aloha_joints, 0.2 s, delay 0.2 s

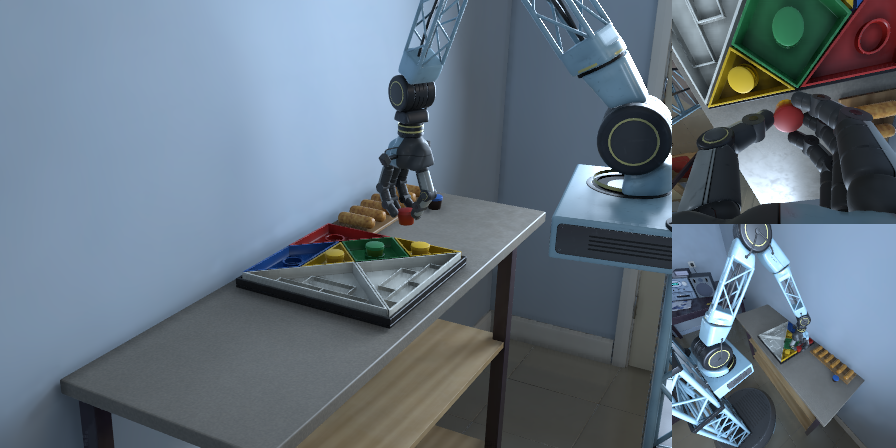R joints -1 31 -21 126 24 27 -15, 551 -153 110, 0 0 -100, 91 -42 0, 37, tips 0 -25 175, 30 18 176, 0 35 180, -30 17 176. Torso joints 595. Camera -6 1749 805, 34 -87 -35, -93 -36 0
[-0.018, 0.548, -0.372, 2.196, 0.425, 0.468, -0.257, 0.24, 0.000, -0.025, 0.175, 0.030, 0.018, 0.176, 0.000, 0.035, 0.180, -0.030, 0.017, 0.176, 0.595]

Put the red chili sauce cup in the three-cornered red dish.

[-0.063, 0.662, -0.342, 1.946, 0.374, 0.595, -0.255, 0.14, 0.000, -0.021, 0.174, 0.030, 0.020, 0.177, 0.000, 0.016, 0.175, -0.030, 0.020, 0.177, 0.596]
